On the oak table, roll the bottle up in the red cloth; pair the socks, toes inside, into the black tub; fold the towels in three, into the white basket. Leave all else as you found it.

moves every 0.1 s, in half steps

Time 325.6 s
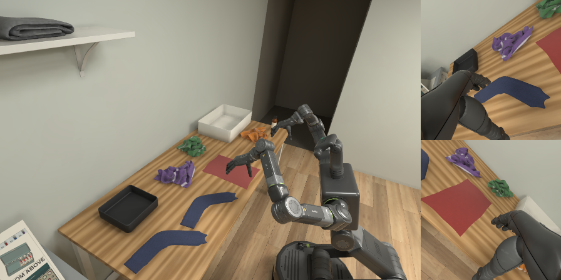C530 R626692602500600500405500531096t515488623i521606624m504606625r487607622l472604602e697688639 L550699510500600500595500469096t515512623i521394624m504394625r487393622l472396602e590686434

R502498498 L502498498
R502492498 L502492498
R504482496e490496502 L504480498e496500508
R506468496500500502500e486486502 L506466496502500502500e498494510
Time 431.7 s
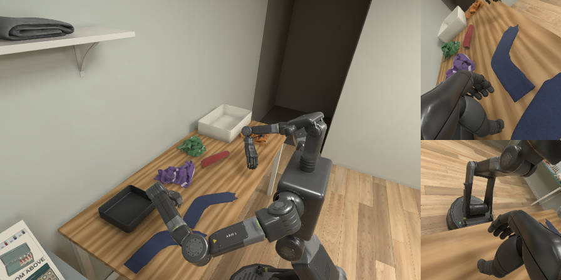C530 R579737581500600500526500403056t515512624i521582625m504583625r488583622l472585609e638666581 L465729467500600500458500409054t515488624i521419625m504418625r487418622l472416610e498694386

B506569499
B506566499
B506562498
B505558499
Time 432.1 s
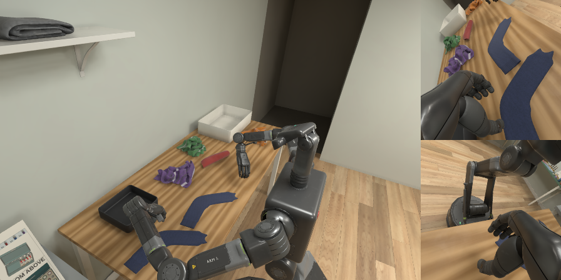C530 R564737557500600500525500403056t515512624i521582625m504583625r488583622l472585609e622666557 L450729444500600500458500409054t515488624i521419625m504418625r487418622l472416610e482694363

B505554499
B505548499
B504543499
B503536499
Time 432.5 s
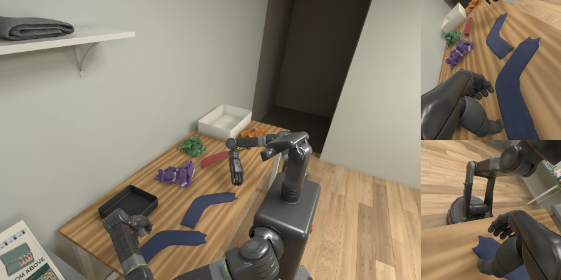C530 R552737540500600500525500403056t515512624i521582625m504583625r488583622l472585609e611666540 L438729427500600500457500409054t515488624i521419625m504418625r487418622l472416610e470694346

B503530500
B502523500
B501516500
B501509499
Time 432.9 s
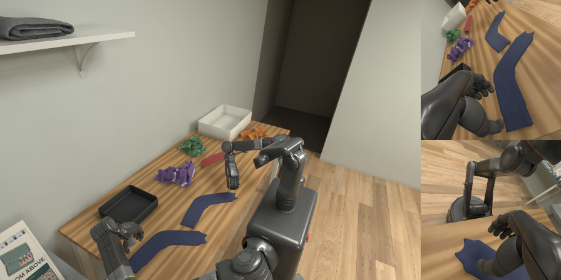C530 R546736531500600500525500403056t515512624i521582625m504583625r488583622l472585609e605666531 L431729418500600500457501409054t515488624i521419625m504418625r487418622l472416610e464694338

hold
hold
hold
hold
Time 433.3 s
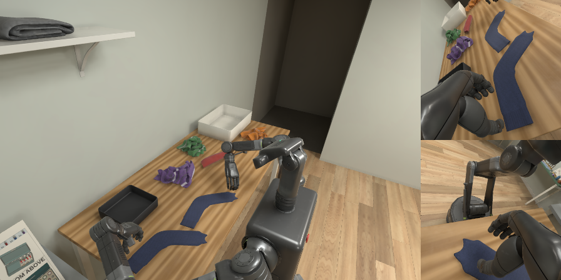C530 R546737532500600500525500403056t515512624i521582625m504583625r488583622l472585609e604666531 L431729419500600500457500410054t515488624i521419625m504418625r487418622l472416610e463694337

hold
hold
L508498506500494500500
L516498516500488500500
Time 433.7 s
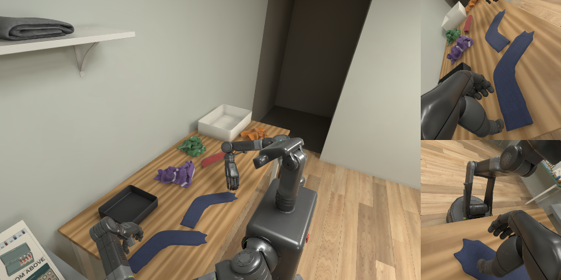C530 R546737531500600500525500403056t515512624i521582625m504583625r488583622l472585609e604666531 L432729419500600500458500409054t515488624i521419625m504418625r487418622l472416610e463694337

L524498521500482500500
R500500498 L525498525500480500500
L529500529502476500500
L531500533502474500500
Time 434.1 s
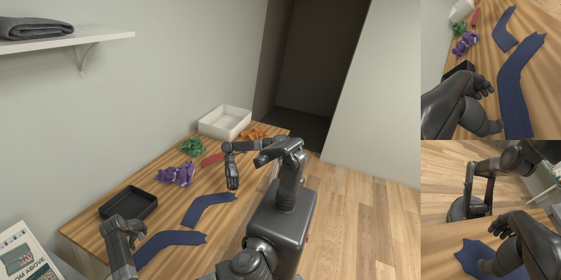C530 R546737531500600500525500403056t515512624i521582625m504583625r488583622l472585609e604666531 L436729424500600500470500404054t515488624i521419625m504418625r487418622l472416610e464695337

L535500535500472500500
R500500496 L537498535500472500500
L539500539500470500500
L539498539502468500500
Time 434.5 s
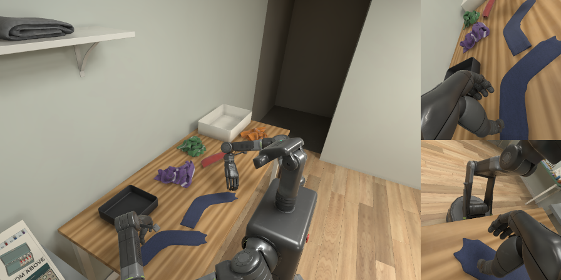C530 R546737531500600500525500403056t515512624i521582625m504583625r488583622l472585609e604666531 L443729431500600500489500401054t515488624i521419625m504418625r487418622l472416610e464697337

R500498498 L539500541500466500500
R500500498 L541500541500466500500
L543500545500466500500
R500500496 L541498543500466500500
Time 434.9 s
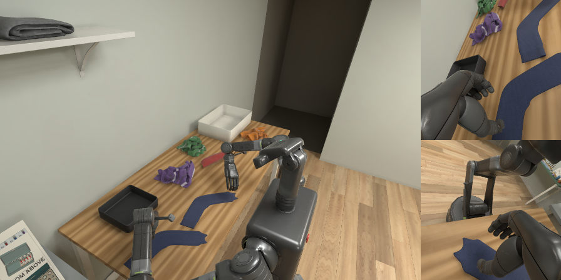C530 R546738531500600500525500403056t515512624i521582625m504583625r488583622l472585609e604666531 L450730440500600500511500401054t515488624i521419625m504418625r487418622l472416610e465699341

R498500496 L541500543500466500500
L539498541502466500500
R498500498 L541500541502466500500e501510546
R500500498 L539500541500466500500
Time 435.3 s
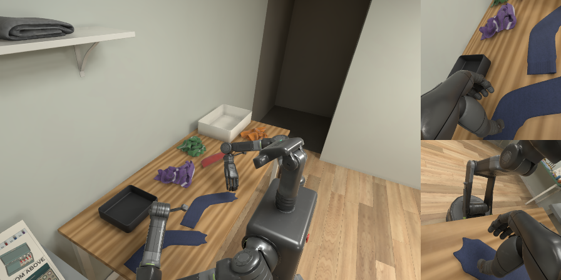C530 R545738531500600500525500403056t515512624i521582625m504583625r488583622l472585609e603666531 L458730448500600500533500406054t515488624i521419625m504418625r487418622l472416610e465702349

R500502496 L537498539500466500500
R500502496 L537500537500468500500
R498502496 L537504535502468500500
R498504498m500499500 L537508537500468500500
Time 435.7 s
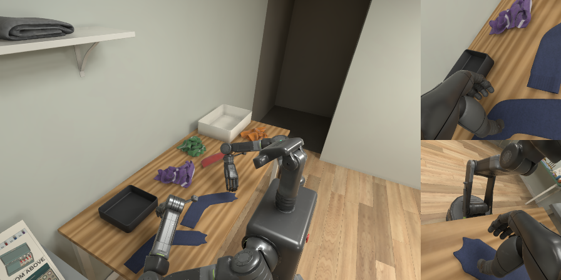C530 R545739531500600500525500403056t515512624i521582625m504583625r488583622l472585609e603667531 L465731456500600500553500415054t515488624i521419625m504418625r487418622l472416610e467704360

R498506498 L537512539500466502500
R500508498 L539516541500464502500
R500508498498498500500 L541522543502462502500
R500510498i500499500 L541526541502462502500
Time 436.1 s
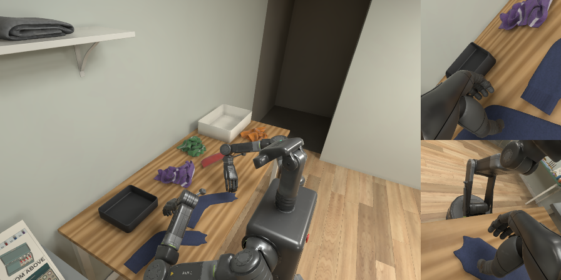C530 R545741531500600500525500403056t515512624i521582625m504582625r488583622l472585609e602667531 L471733463500600500569501428054t515488624i521419625m504418625r487418622l472416610e471708373

R498512496 L541528541502462502500
R498514496 L539530539502462502500
R498514496498498498500 L537532537500466502500
R498514498 L533534533500470502500
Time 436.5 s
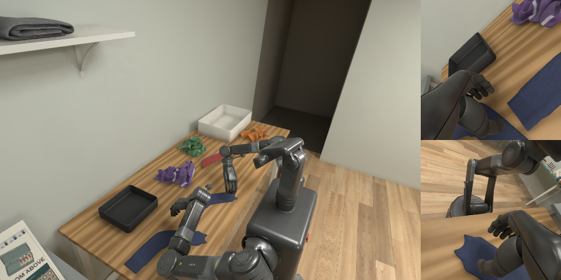C530 R544744531500600498526498404055t515512624i521581625m504582625r488583622l472585609e600669531 L480740473498600501587502450054t515488624i521419625m504418625r487418622l472416610e480713385

R498514498 L529532529500474502500e537506547
R500516498 L525532523502478502500e525498537
R500516496 L518530516502484500500e515492528
R500516496 L512530508502488500500e508494518
